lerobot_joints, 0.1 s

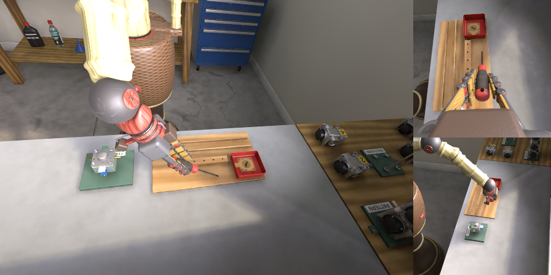R joints -6 26 46 65 39 49 -115, 663 202 110, -3 48 -88, 100 6 0, 31. Torso joints 263. Camera 952 172 601, -61 17 -77, 12 98 13
{"j1.pos": -6.2, "j2.pos": 25.7, "j3.pos": 45.7, "j4.pos": 64.6, "j5.pos": 39.0, "j6.pos": 49.3, "j7.pos": -114.7, "grip.pos": 24, "t1.pos": 263.2}

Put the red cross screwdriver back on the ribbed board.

{"j1.pos": -7.1, "j2.pos": 27.9, "j3.pos": 45.4, "j4.pos": 64.4, "j5.pos": 31.9, "j6.pos": 44.9, "j7.pos": -109.8, "grip.pos": 20, "t1.pos": 263.2}
